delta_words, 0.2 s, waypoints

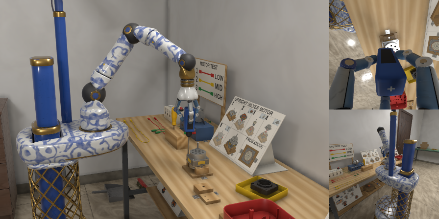R 104 416 1446, 3 100 0, 93 -3 -36, 42, tips 0 -23 145, 33 15 146, -21 17 144. Base. Camera 656, 0 25 97, 100 0 0

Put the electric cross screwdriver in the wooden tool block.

R left 1 up 5 near 2 ccw 8 close 15t502512495i461497484m514481490 B500500500
